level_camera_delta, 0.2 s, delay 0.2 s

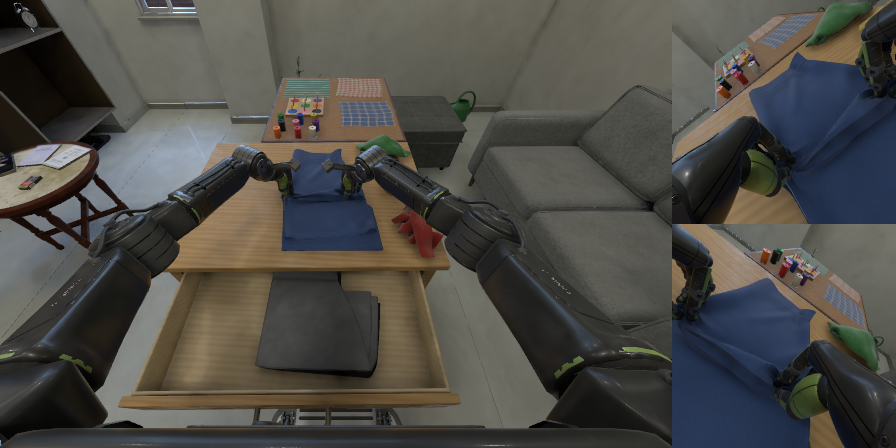R 30 547 585, -14 99 -1, -14 -1 99, 3, tips 15 39 122, 21 50 126, 5 63 123, -12 50 120, -27 51 110. L -151 548 589, 13 99 -2, -14 0 -99, 0, tips 12 -39 122, 22 -49 125, 4 -60 123, -12 -56 120, -28 -86 110. Base. Head 0 50. Camera 1336, 0 77 64, 100 0 0

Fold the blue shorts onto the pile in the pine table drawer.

R499500500500500501546t500473502i501529500m500519503r500532501l499530501 L500501499500500500499t507475487i496521490m500500499r500500500l500500500 B500500500
